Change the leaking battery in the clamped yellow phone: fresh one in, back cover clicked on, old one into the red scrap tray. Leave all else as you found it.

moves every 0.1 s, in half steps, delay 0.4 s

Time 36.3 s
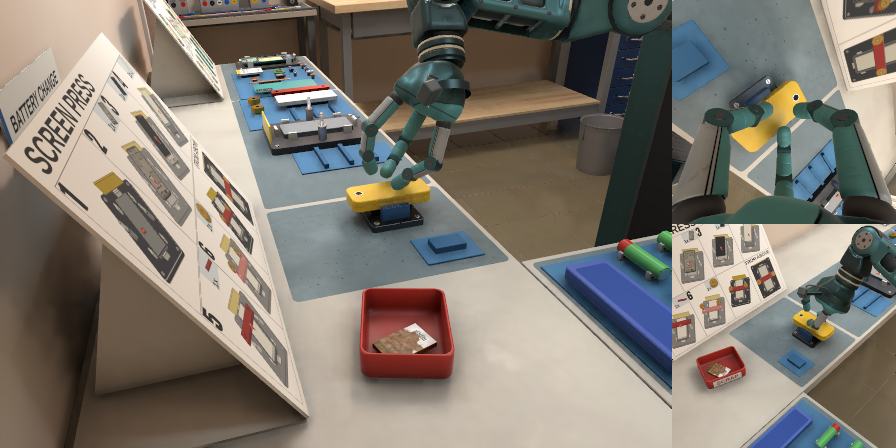C529 R514574417450586487437474574033t500474652i521512652m478513653e598525441

R500512500501500498500
R502514501
R502516501
R501522503
R499528502
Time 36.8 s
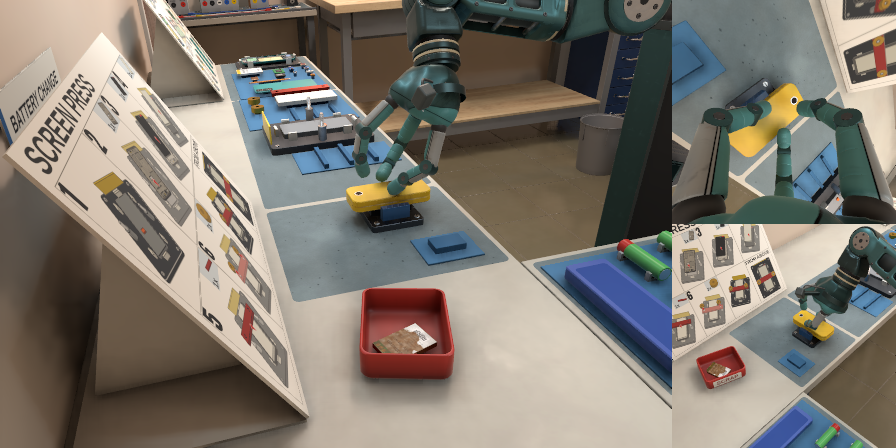C529 R513575416450586487437474574035t500474652i523513652m477513653e597524441

R499532502t500498501
R499538502
Rt500497502
Rt500497502i499499500m499500501
Rt500502500i493496498m505497499
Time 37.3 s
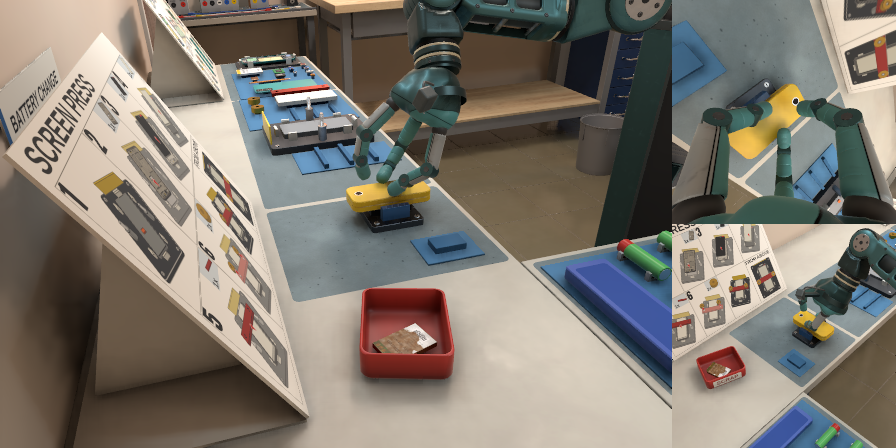C529 R513575416449585486437474574034t500475651i523513652m478513652e596524441

Rt500507498i487493495m511494496
Rt500509497i485491493m513492494
R498520508t500504500i491495496m508496497
R498502508t500496503i501500500m499500501
R498490508t500485507i514508506m486508506
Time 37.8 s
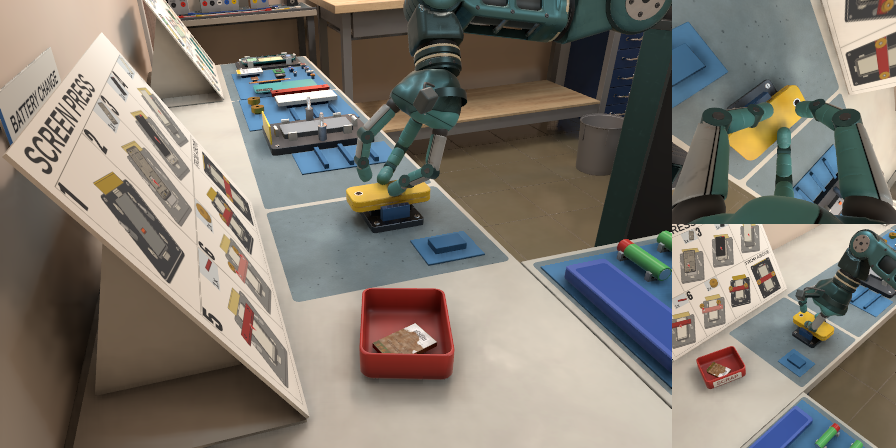C529 R514576415450585486437475573022t500480649i517510650m484509649e596524441

R500484504t500484507
R502488501t500484506m490506504
Rt500489504
hold
hold
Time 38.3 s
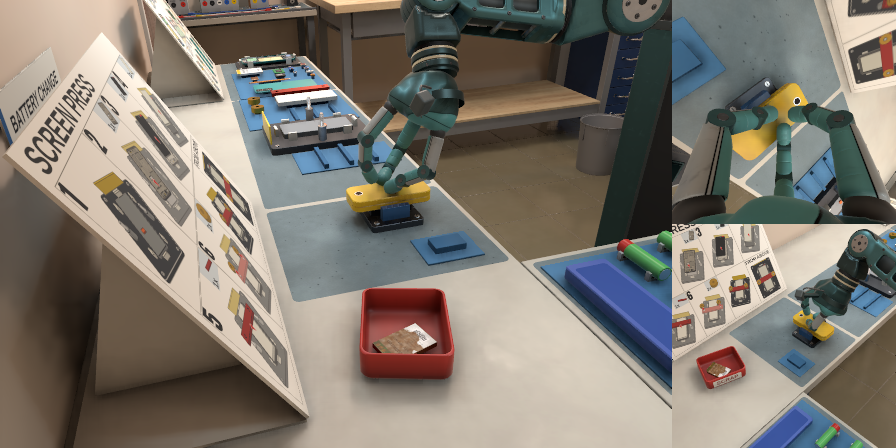C529 R513575417450586487437475574027t500477651i519511651m481511651e596524441

R500500500t500496501
hold
Rt500498500
Rt500499500
Rt500504499
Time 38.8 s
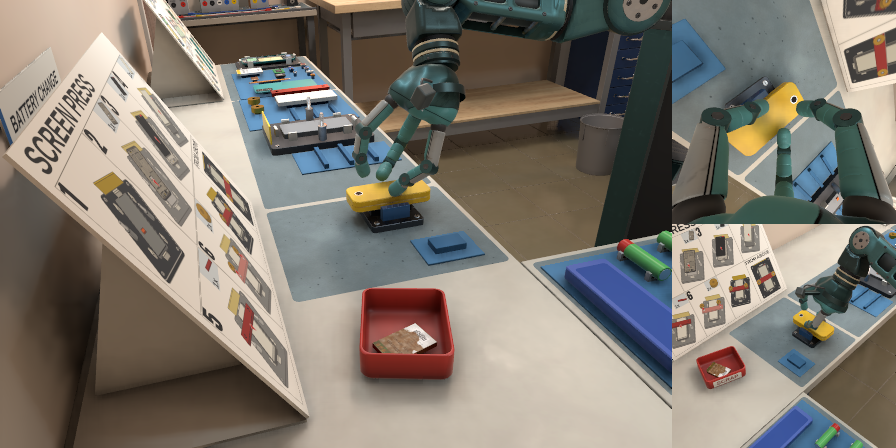C529 R513574417450586488437474574038t500470654i522513652m478513652e597524441

Rt500505499
hold
Rt500503499
hold
hold
